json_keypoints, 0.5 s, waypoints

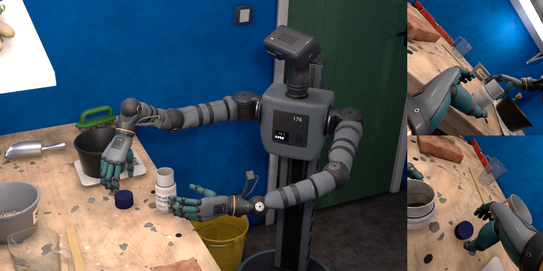R 575 -392 964, 1 2 -100, 100 -1 1, 74, tips 15 3 125, 21 92 126, 4 91 125, -12 92 121, -27 93 108. L 560 -199 959, -20 -98 2, -98 19 -11, 88, tips 15 5 124, 21 -99 125, 4 -99 126, -13 -98 122, -27 -96 106. Camera 1789 398 1868, -81 -35 -47, -39 92 0
{"right": {"points": [574.3, -394.8, 1084.3, 528.6, -391.9, 963.9, 622.2, -392.5, 964.7], "thumb": [15.3, 2.9, 124.7], "index": [20.7, 91.6, 125.6], "middle": [4.3, 91.3, 125.2], "ring": [-12.4, 91.9, 121.4], "little": [-27.5, 93.2, 107.8]}, "left": {"points": [583.3, -81.0, 956.6, 507.0, -188.3, 953.3, 612.7, -209.1, 964.8], "thumb": [14.5, 4.8, 124.3], "index": [20.8, -98.6, 125.4], "middle": [4.0, -98.5, 125.5], "ring": [-12.5, -98.3, 121.8], "little": [-27.4, -96.5, 106.3]}}

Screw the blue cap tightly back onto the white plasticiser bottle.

{"right": {"points": [576.6, -393.6, 1060.1, 529.9, -393.1, 940.0, 623.9, -393.2, 940.2], "thumb": [15.4, 2.5, 124.7], "index": [20.6, 91.7, 125.5], "middle": [4.2, 91.5, 125.2], "ring": [-12.5, 92.4, 121.4], "little": [-27.5, 92.8, 107.6]}, "left": {"points": [583.6, -84.9, 955.9, 507.5, -192.3, 952.5, 613.4, -212.9, 963.9], "thumb": [14.6, 5.1, 124.4], "index": [20.9, -98.9, 125.2], "middle": [4.3, -98.0, 125.2], "ring": [-12.5, -98.5, 121.7], "little": [-27.9, -99.3, 104.8]}}
